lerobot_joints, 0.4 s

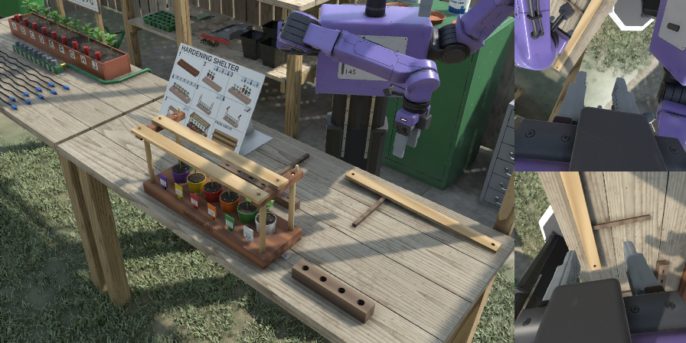R joints 116 -1 71 81 -31 -95 47, 447 87 229, -2 -3 -100, 82 -58 0, 58. L joints 155 31 82 90 30 -149 30, 311 100 563, 0 0 -100, -99 17 0, 36. Torso joints 813. Base. Camera 1683 -158 1008, -81 -10 -58, -12 99 -1
{"right_j1.pos": 116.5, "right_j2.pos": -0.8, "right_j3.pos": 70.7, "right_j4.pos": 80.8, "right_j5.pos": -30.7, "right_j6.pos": -94.8, "right_j7.pos": 47.2, "right_grip.pos": 62, "left_j1.pos": 155.2, "left_j2.pos": 30.7, "left_j3.pos": 81.5, "left_j4.pos": 90.3, "left_j5.pos": 29.5, "left_j6.pos": -149.3, "left_j7.pos": 29.6, "left_grip.pos": 38, "t1.pos": 813.5, "forward.pos": 0.0, "left.pos": 0.0, "turn_left.pos": 0.0}

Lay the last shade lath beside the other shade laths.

{"right_j1.pos": 113.8, "right_j2.pos": -14.0, "right_j3.pos": 71.6, "right_j4.pos": 66.8, "right_j5.pos": -28.5, "right_j6.pos": -96.4, "right_j7.pos": 48.0, "right_grip.pos": 62, "left_j1.pos": 155.0, "left_j2.pos": 30.7, "left_j3.pos": 81.7, "left_j4.pos": 90.3, "left_j5.pos": 29.3, "left_j6.pos": -149.1, "left_j7.pos": 29.6, "left_grip.pos": 38, "t1.pos": 813.9, "forward.pos": 0.0, "left.pos": 0.0, "turn_left.pos": 0.0}
